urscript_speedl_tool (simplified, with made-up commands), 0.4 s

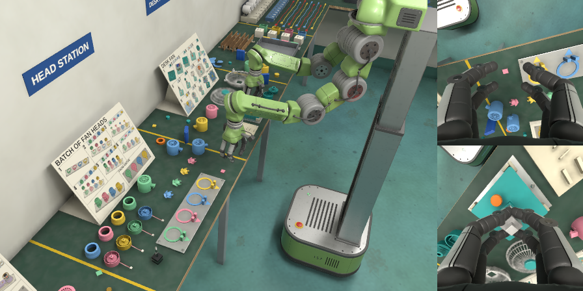R 203 1111 1709, 0 100 0, -91 0 -42, 0, tips 19 -2 146, 18 8 146, -18 9 145, -18 -7 145. L 86 1052 1208, 0 100 0, -61 0 -79, 38, tips 18 27 146, 18 -27 147, -18 -27 146, -18 27 146. Base. Camera 1197, 2 64 77, 100 -3 0

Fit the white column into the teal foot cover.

right: speedl(in_tool([0.000, -0.002, 0.024, 0.00, 0.00, 0.00]), a=5)
right: rq_move(255)
right: set_thumb([0.000, 0.020, -0.018])
right: set_index([-0.003, -0.023, -0.025])
right: set_middle([-0.003, -0.023, -0.020])
right: set_ring([-0.003, 0.025, -0.024])
left: speedl(in_tool([0.004, -0.002, -0.003, 0.00, -0.01, 0.00]), a=5)
left: rq_move(178)
left: set_thumb([0.000, 0.000, 0.000])
left: set_index([0.000, 0.000, 0.000])
left: set_middle([0.000, 0.000, 0.000])
left: set_ring([0.000, 0.000, 0.000])
set_base([-0.001, -0.001, -0.001])
